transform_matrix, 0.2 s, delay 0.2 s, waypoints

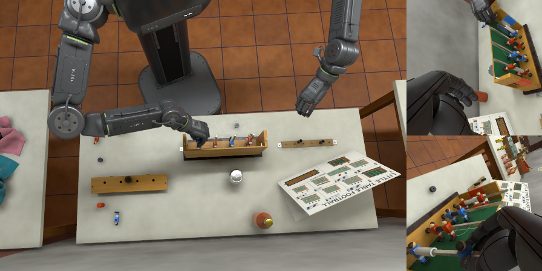R 439 -48 863, 31 -17 -93, 29 95 -8, 10, tips 12 26 104, 18 49 106, 3 48 105, -10 42 103, -23 44 92. L 502 320 989, 33 9 -94, -26 97 0, 50, tips 12 -8 104, 17 -71 105, 4 -71 105, -10 -71 102, -23 -73 92. Base. Camera 658 -116 1946, -20 8 -98, 39 92 0
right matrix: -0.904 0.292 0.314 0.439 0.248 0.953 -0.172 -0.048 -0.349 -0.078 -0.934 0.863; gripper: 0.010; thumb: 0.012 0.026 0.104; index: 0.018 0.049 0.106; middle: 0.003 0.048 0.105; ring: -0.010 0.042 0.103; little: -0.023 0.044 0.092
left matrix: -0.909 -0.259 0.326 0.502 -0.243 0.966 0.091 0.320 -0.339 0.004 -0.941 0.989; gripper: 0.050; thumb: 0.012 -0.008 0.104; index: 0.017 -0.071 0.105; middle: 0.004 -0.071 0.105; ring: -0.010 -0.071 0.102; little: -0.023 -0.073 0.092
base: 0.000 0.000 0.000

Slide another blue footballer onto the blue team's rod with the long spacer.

right matrix: -0.727 0.309 0.612 0.437 0.219 0.951 -0.220 -0.049 -0.650 -0.026 -0.759 0.848; gripper: 0.000; thumb: 0.013 0.036 0.101; index: 0.017 0.040 0.103; middle: 0.003 0.043 0.103; ring: -0.010 0.041 0.101
left matrix: -0.910 -0.260 0.323 0.502 -0.243 0.966 0.091 0.320 -0.336 0.005 -0.942 0.989; gripper: 0.051; thumb: 0.013 -0.007 0.104; little: -0.023 -0.072 0.092
